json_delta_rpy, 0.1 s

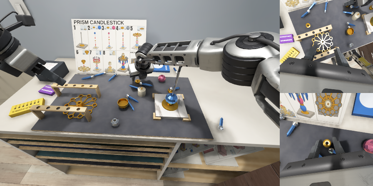R 628 46 40, 46 19 -87, 38 -92 0, 41. L 406 294 191, 36 -22 -91, -52 -85 0, 58. Base. Head 3 44. Camera 122 5 412, 72 4 -69, 6 -100 0

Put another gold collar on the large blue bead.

{"right": {"position": {"x": 0.5, "y": -0.1, "z": -3.4}}}
